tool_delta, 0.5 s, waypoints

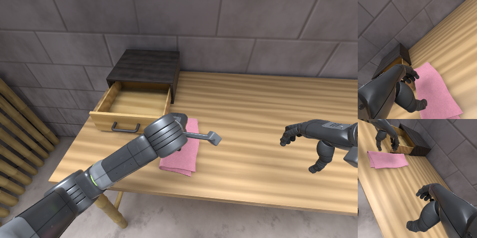R 310 395 244, 0 100 0, -39 0 92, 73, tips 15 3 124, 21 90 125, 4 91 125, -12 91 122, -27 91 109. L 1 457 349, 1 99 15, -12 15 -98, 60, tips 15 -9 124, 21 -84 126, 4 -85 125, -12 -85 121, -28 -87 109. Base. Head 6 43. Camera 556, -1 73 69, 100 1 0

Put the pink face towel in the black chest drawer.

R500500500500500500501t500501500i500501500m500500500r500501500l500502500 L511473534489501501499t500499500i500501500m500500500r500500500l500500500 B500500500 E501500
